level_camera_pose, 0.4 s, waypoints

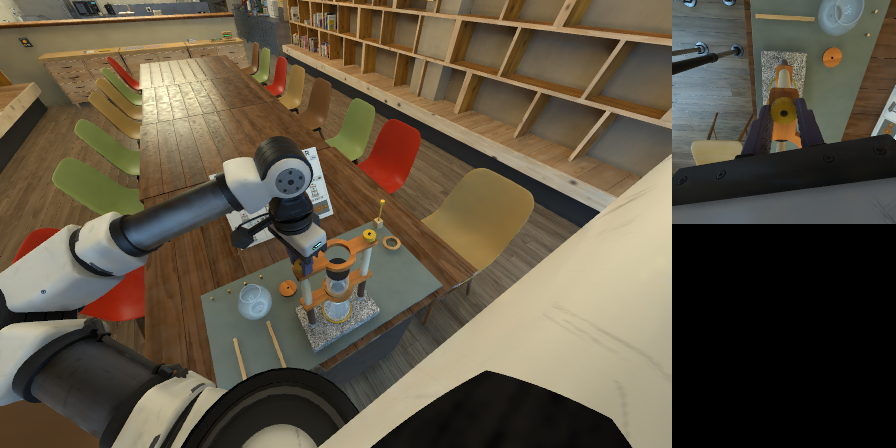R -70 397 270, 0 100 0, -72 0 70, 27. Base. Head -32 46. Camera 1464, 0 72 69, 100 0 0
R482599318500600500428500570027 B500500500 E500500

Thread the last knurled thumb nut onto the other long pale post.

R483599318500600500433500574039
